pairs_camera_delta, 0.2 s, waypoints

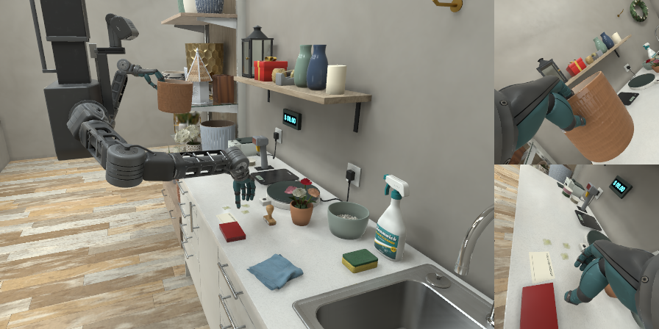R -19 138 1284, 0 95 32, 31 -31 90, 56, tips 15 11 125, 21 82 125, 4 82 125, -12 83 121. L -490 -439 1909, 54 80 25, -84 50 23, 7, tips 17 -30 125, 22 -55 125, 4 -49 125, -12 -57 121. Base. Camera 1571, 0 -94 -33

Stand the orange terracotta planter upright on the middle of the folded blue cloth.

R: position x=+0 y=+0 z=+1 rotation rx=+0.0 ry=+0.1 rz=+0.0 grip=-1 index index_x=+0 index_y=+0 index_z=+0 middle middle_x=+0 middle_y=+1 middle_z=+0 ring ring_x=+0 ring_y=+0 ring_z=+0 | L: position x=+0 y=-5 z=-1 rotation rx=-0.1 ry=+0.6 rz=-1.8 grip=-7 thumb thumb_x=+7 thumb_y=-39 thumb_z=-18 index index_x=-2 index_y=+11 index_z=-4 middle middle_x=+0 middle_y=+2 middle_z=-1 ring ring_x=+0 ring_y=+1 ring_z=-1 | base forward=+0 left=-65 turn_left=+0.0
